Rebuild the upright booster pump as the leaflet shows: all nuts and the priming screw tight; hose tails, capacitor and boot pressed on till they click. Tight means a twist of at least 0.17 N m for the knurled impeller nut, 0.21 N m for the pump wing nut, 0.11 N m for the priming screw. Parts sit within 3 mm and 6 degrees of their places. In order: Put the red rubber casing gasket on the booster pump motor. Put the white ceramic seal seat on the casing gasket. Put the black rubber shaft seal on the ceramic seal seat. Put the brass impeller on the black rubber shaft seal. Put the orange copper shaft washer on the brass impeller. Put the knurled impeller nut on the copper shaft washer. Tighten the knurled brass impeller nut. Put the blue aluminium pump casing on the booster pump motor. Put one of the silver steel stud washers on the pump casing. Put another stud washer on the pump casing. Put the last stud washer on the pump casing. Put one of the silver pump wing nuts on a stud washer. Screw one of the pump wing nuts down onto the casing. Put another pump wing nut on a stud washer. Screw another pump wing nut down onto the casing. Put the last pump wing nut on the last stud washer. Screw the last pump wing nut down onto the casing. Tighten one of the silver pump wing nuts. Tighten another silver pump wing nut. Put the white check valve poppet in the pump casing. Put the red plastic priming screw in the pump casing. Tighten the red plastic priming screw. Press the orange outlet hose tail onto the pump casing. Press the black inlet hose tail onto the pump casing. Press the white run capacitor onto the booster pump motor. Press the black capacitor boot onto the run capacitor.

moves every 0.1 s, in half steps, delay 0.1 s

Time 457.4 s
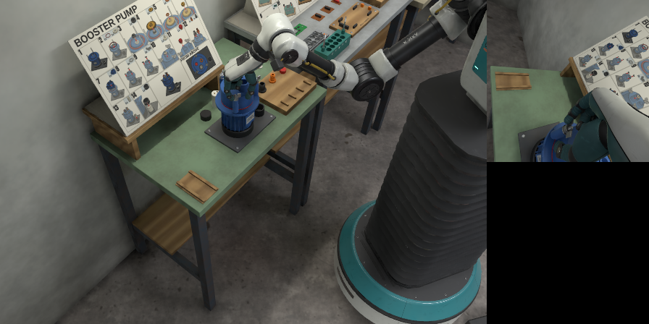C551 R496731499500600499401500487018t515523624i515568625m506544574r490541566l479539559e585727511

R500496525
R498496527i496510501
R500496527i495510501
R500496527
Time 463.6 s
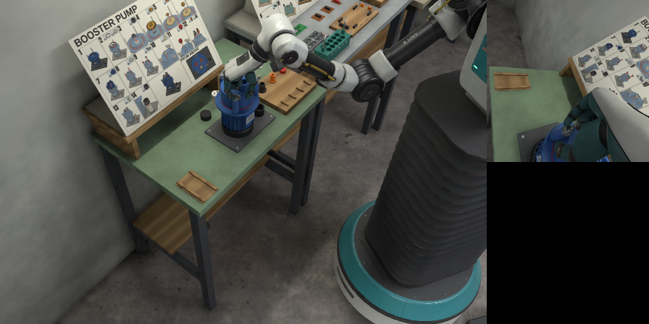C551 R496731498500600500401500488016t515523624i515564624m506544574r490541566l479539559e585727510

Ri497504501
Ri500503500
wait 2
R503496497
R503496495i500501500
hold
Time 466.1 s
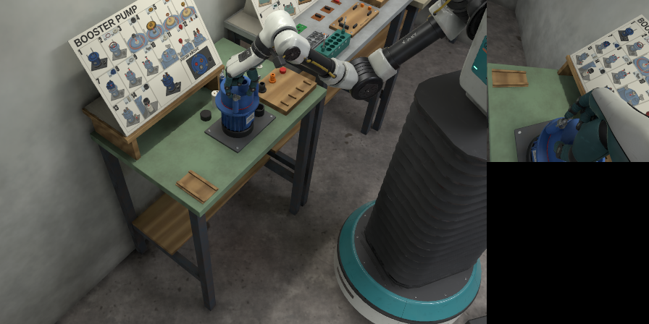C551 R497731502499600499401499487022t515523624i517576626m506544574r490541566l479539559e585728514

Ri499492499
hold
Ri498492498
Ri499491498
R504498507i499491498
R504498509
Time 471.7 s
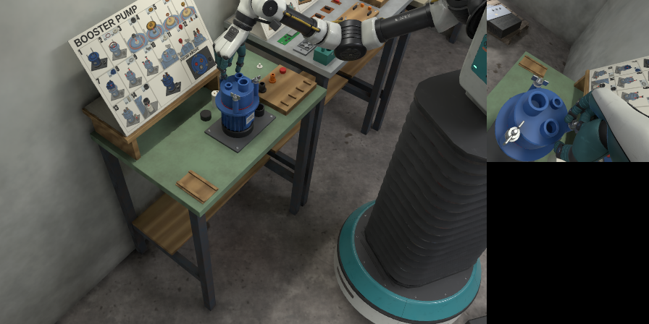C551 R490731525499600499425499433019t515523624i515570626m506544574r490541566l479539559e579716543

R490496494502502500500
R489496496
R487496497
R488496501i499503500
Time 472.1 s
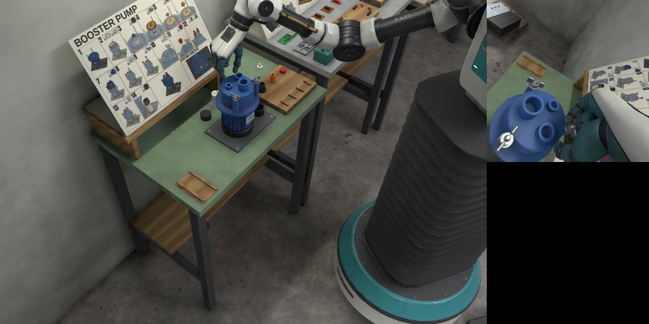C551 R488731524500600500425500434018t515523624i516568625m506544574r490541566l479539559e577714540

R490496502
R491496506i499504500
R492496508
R492494510i498505500
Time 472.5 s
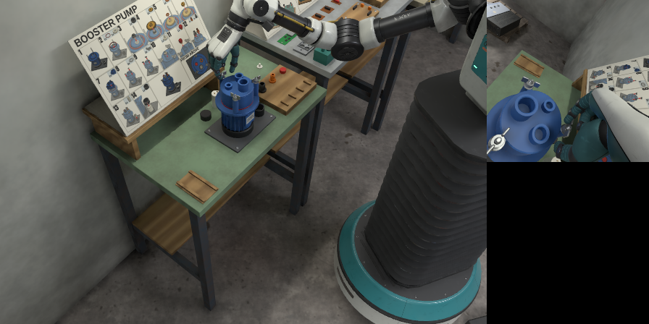C551 R485731525500600500425500434018t515523624i516568625m506544574r490541566l479539559e575712538

R495494512
R497496513
R499496515
R501496514i499499500
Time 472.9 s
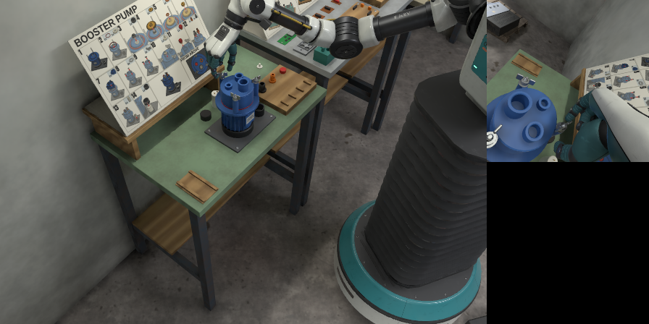C551 R484731526500600500425500434020t515523624i515573625m506544574r490541566l479539559e574711539

R505494513i500496500
R509496512
R511496512i501493500
R513496511i501491500
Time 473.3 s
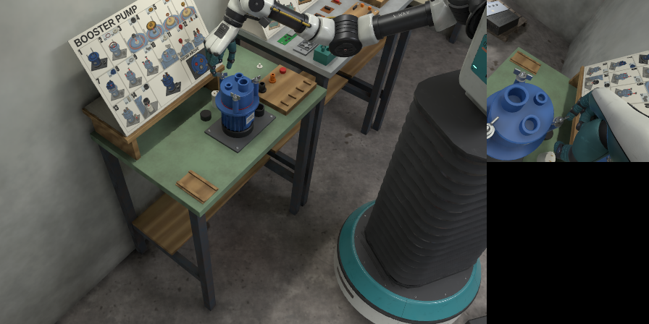C551 R483731529500600500425500434022t515523624i513577626m506544574r490541566l479539559e574710540

R514496509i502490499
R517498504
R515496503i501500500
R515496501i500503500
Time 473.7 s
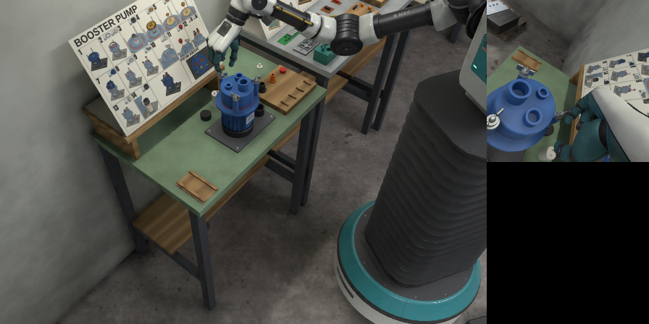C551 R485731531500600500425500434018t515523624i515567625m506544574r490541566l479539559e576711543

R514496499
R516496496
R515496494
R515496492
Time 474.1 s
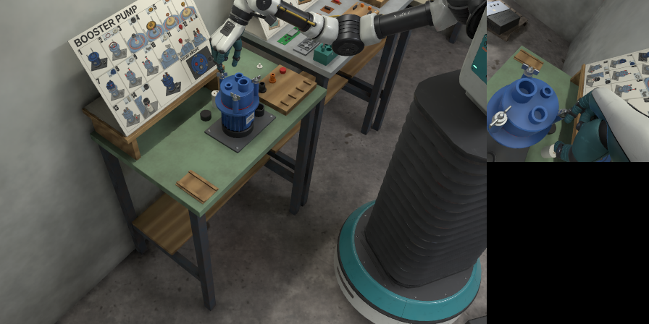C551 R488731531500600500425500434019t515523624i515570625m506544574r490541566l479539559e577713545

R516496488
R515496486
R505494497500500500500i501497500
R504496499500498500500i502496500
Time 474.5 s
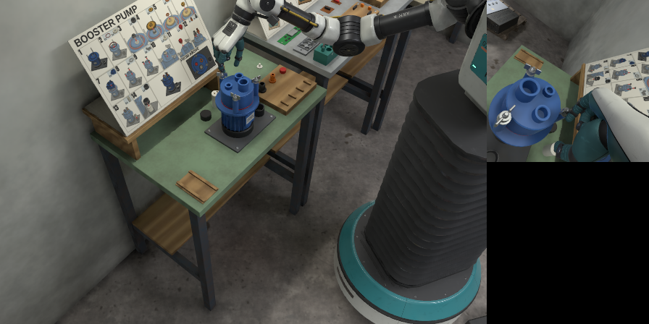C551 R489731531499600501424500435020t515523624i514573625m506544574r490541566l479539559e579715546

hold
R502498500i500499500
hold
Ri499501500
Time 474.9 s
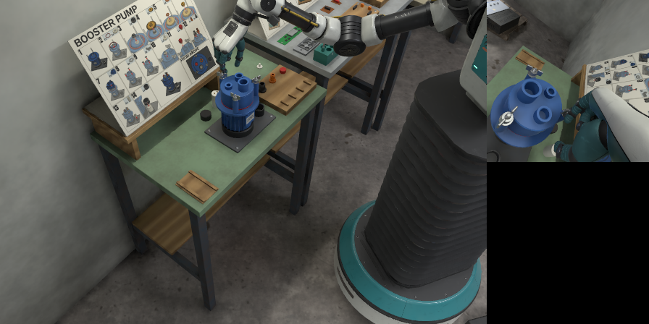C551 R489731531499600501425500434018t515523624i516569625m506544574r490541566l479539559e579714546

hold
R506494501500498500500
R507494503
R507494504
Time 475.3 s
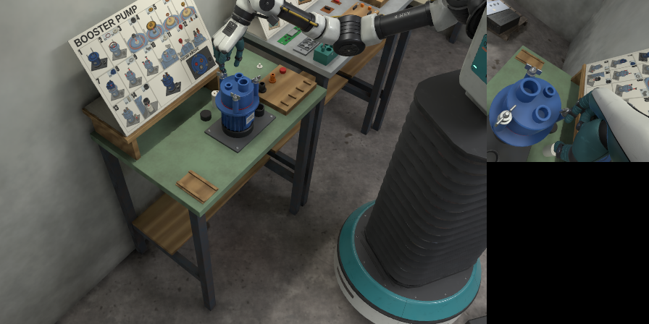C551 R489731531500600501425500434019t515523624i515570625m506544574r490541566l479539559e578714546

hold
hold
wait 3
R504496499
R504496501
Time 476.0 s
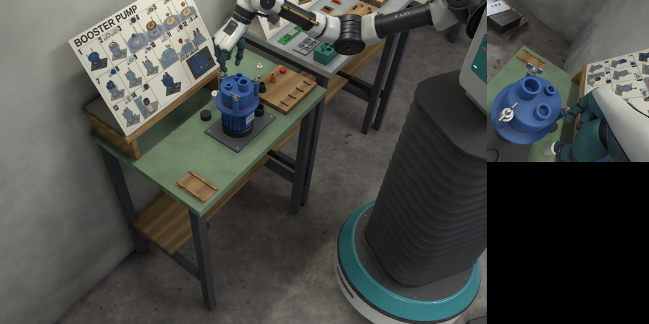C551 R489731532500600501425500434019t515523624i515570625m506544574r490541566l479539559e579714547

hold
hold
hold
R501476498
R498460490
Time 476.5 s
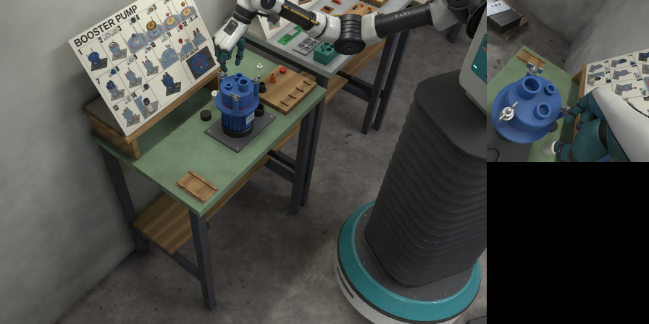C551 R490731532500600501425500434019t515523624i515570625m506544574r490541566l479539559e579714547

R482462469
R470488450
R475518455
R488534476500500500500
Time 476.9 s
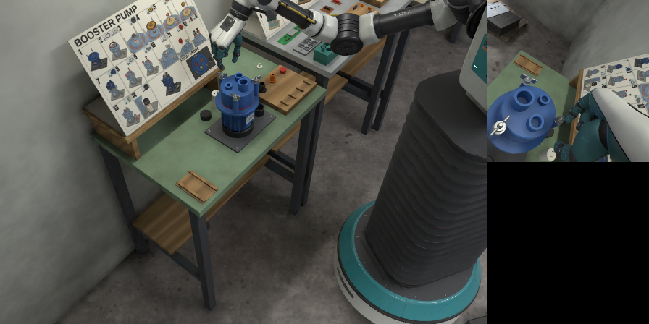C551 R486726528500600501425500433019t515523624i515570625m506544574r490541566l479539559e575711541

R499528496
hold
R504498499
R503496497
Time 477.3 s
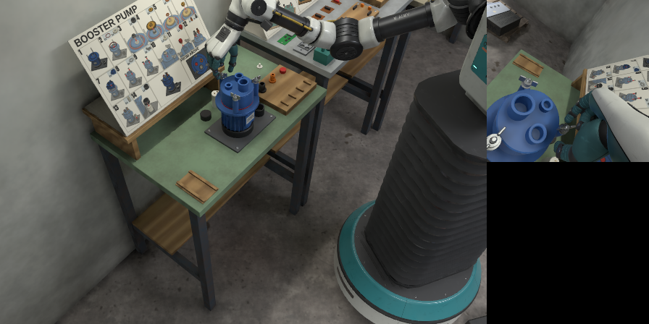C551 R484731525500600500425500433019t515523624i515570625m506544574r490541566l479539559e575712538

hold
hold
hold
R501494504
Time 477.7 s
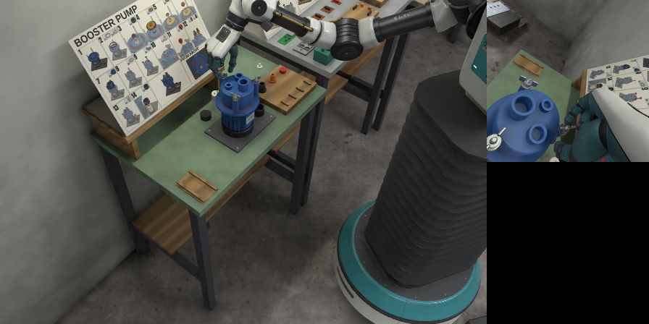C551 R484731525500600500425500433019t515523624i515570625m506544574r490541566l479539559e575712538

R498494509500502500500
R496494511
R498496511
R500496510
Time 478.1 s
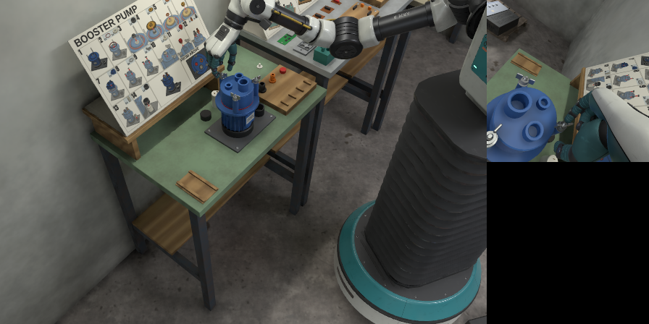C551 R484731527500600500425500434019t515523624i515570625m506544574r490541566l479539559e574711539

R503496512
R503496514500500500500
R506496515
R508496515i500497500
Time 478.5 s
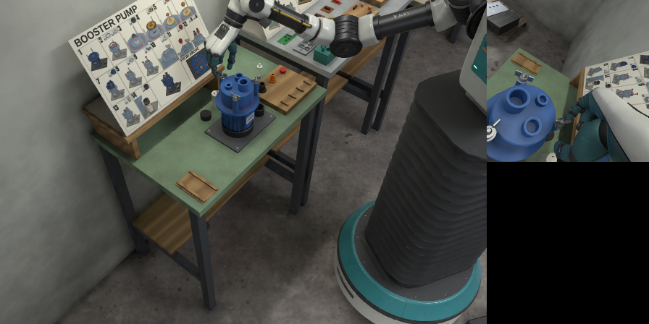C551 R484731528500600500425500434020t515523624i515573626m506544574r490541566l479539559e574710540

R511496514
R513496513i500495499
R515498513i500493499
R517496510i500491499
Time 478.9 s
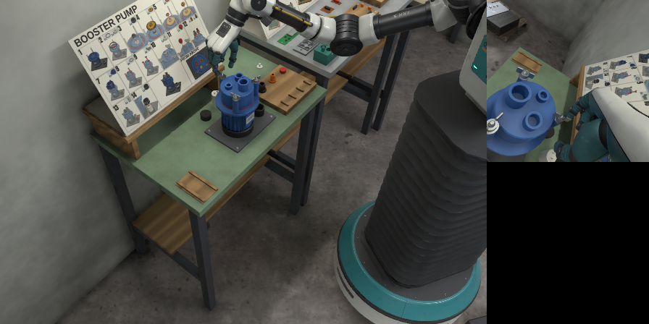C551 R485731530500600500425500434022t515523624i515576626m506544574r490541566l479539559e575711542

R518496508i500488498
R520498506i500486498
R521498503i501484498
R521498501i502481497
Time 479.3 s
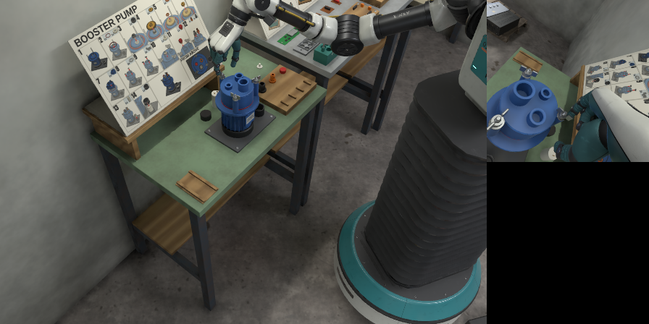C551 R487731531500600500425499434024t515523624i513580626m506544574r490541566l479539559e577713544

R504496499500500500500i503479497
Ri504476496
Ri504475495
Ri504477495
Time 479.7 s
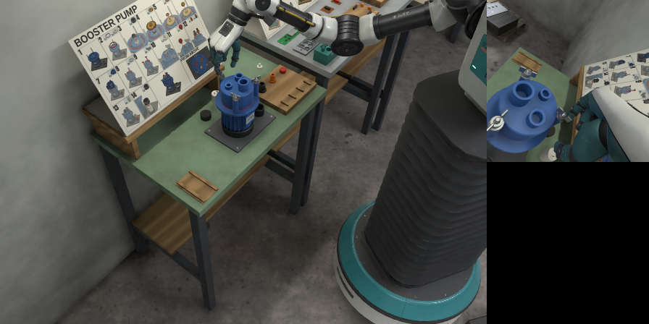C551 R486731530499600499425499434022t515523624i514577626m506544574r490541566l479539559e577713544

Ri504476495
R509494502
Ri504475494
R505496505i504475494
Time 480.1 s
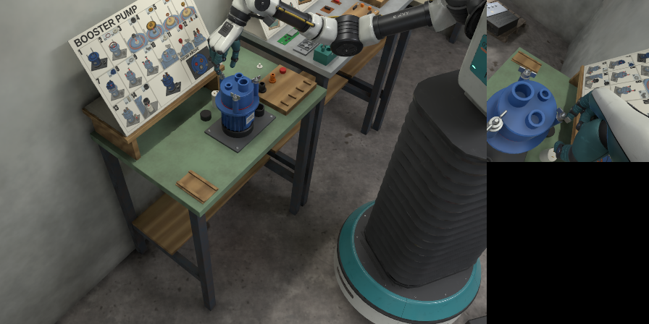C551 R486731530499600499425499434021t515523624i514574626m506544574r490541566l479539559e577713544

R504498507
R508496508i504475493
R514496509
R518496508
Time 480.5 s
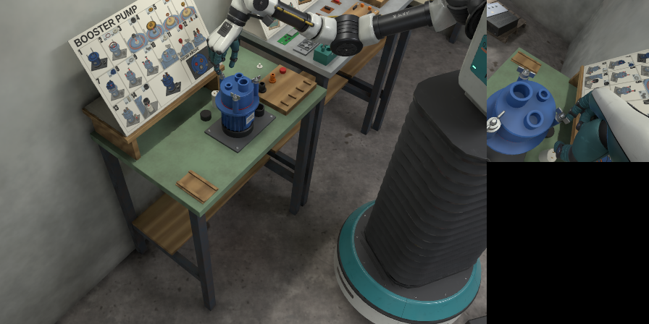C551 R485731530499600499425499434020t515523624i515572626m506544574r490541566l479539559e576712544

R518496508
R520496506i504476493
R522496505
Ri504475492
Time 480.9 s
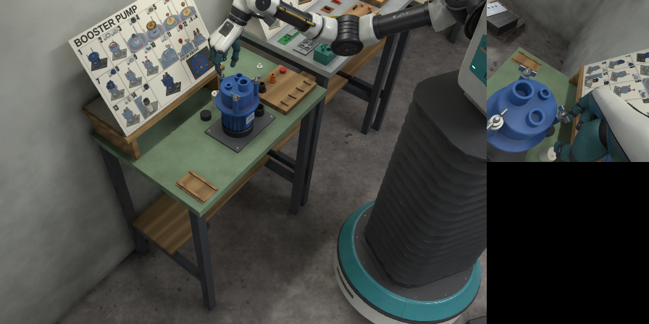C551 R486731531499600499425499434020t515523624i515573626m506544574r490541566l479539559e577713545

Ri504474492
Ri504472491
hold
Ri505471491
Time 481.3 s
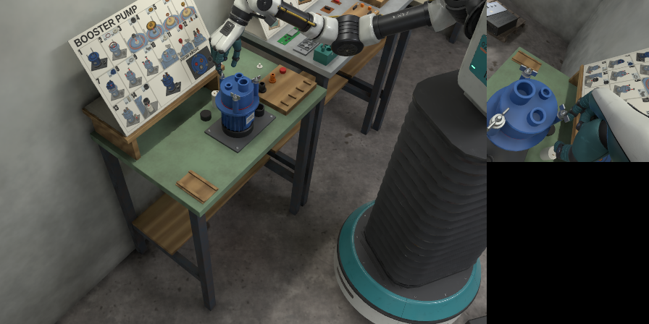C551 R487731531499600499424499435021t515523624i514574626m506544574r490541566l479539559e578714546

Ri505471491
hold
R509498504i505470490
R497498503
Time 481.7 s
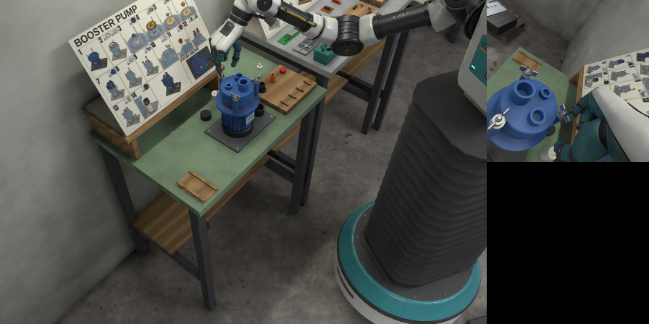C551 R487731531499600499424499435020t515523624i514573626m506544574r490541566l479539559e578714546

R488496503i506469490
R488492501
R494492501i503476491
Ri500480492
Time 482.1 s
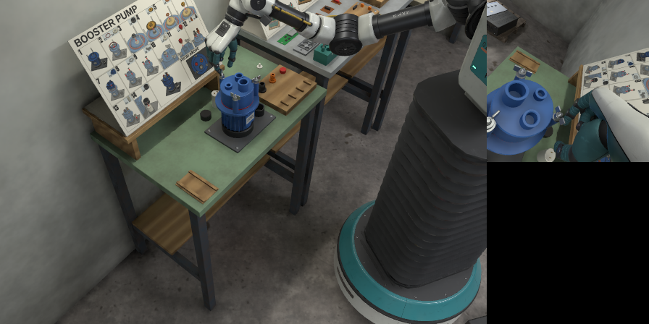C551 R483731531500600499425499434015t515523624i520562624m506544574r490541566l479539559e575711543

Ri499485493
Ri500488495
Ri499503501
Ri497519507
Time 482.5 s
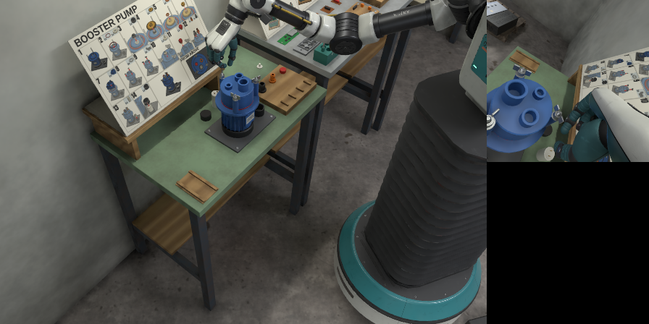C551 R484730531499600500425499434007t515523624i519547618m506544574r490541566l479539559e575710542

R499498496i497521507
R499498496i498518505
R496500493i498516503
R497496495i499505500
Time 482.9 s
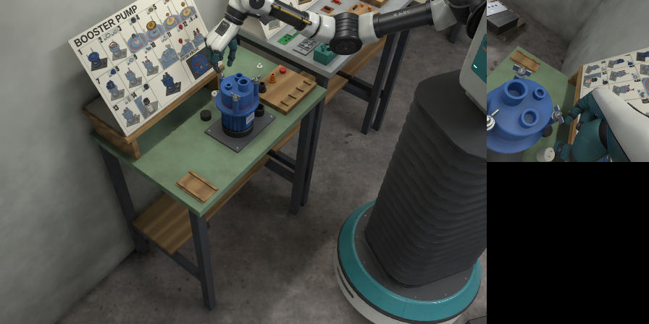C551 R483731531500600500425500434018t515523624i516569625m506544574r490541566l479539559e574710542

Ri500501500
R503494497i500498500
hold
hold
R504478499500496502500
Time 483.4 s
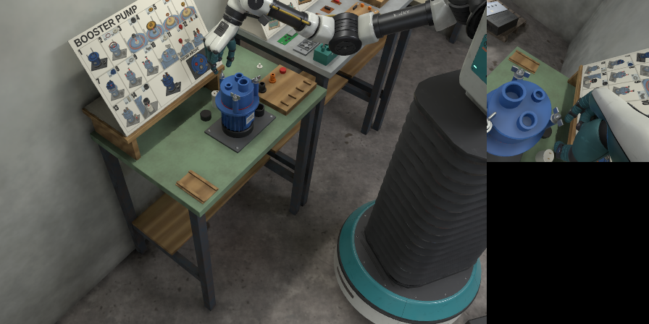C551 R483731530500600500425499434019t515523624i515571626m506544574r490541566l479539559e574709541

R505462497503490503500
R511456495507470511500
R519470491510452516500
R522484491511440520500
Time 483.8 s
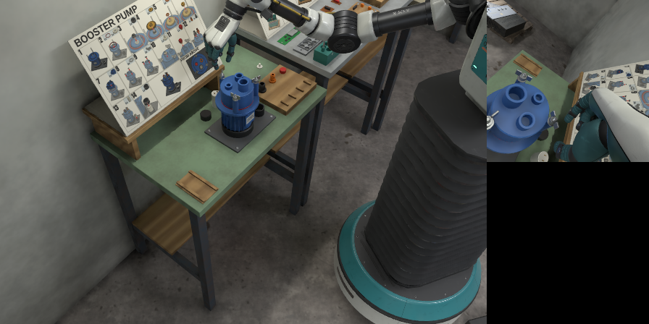C551 R484725530495600502434498425019t515523624i515571626m506544574r490541566l479539559e573708541

R524496490511436520500
R524506490511436520500
R520514491511440520500
R515528494508456515500
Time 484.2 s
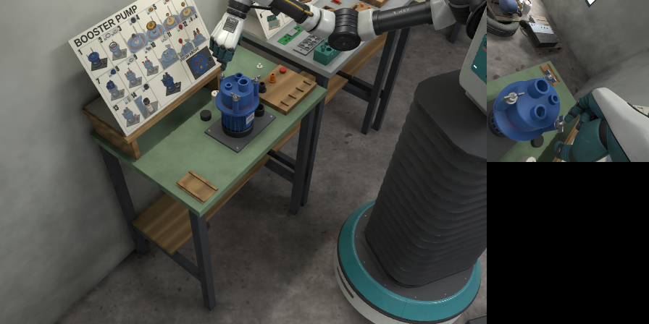C551 R487725528480598505470498405019t515523624i515571626m506544574r490541566l479539559e574708544

R510536498504476507500
R506528499503490503500
hold
R503498497500500500500
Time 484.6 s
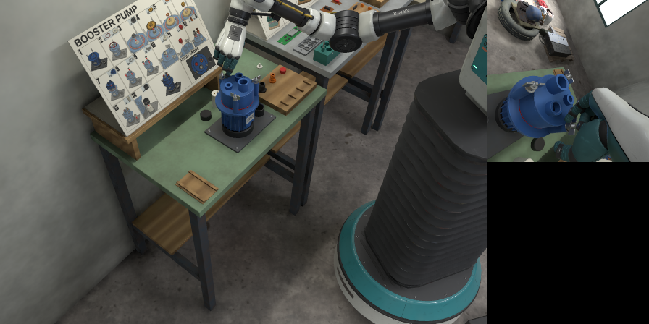C551 R488731528474597504486500401019t515523624i515571626m506544574r490541566l479539559e575710544

hold
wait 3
R504494501
R507492503
hold
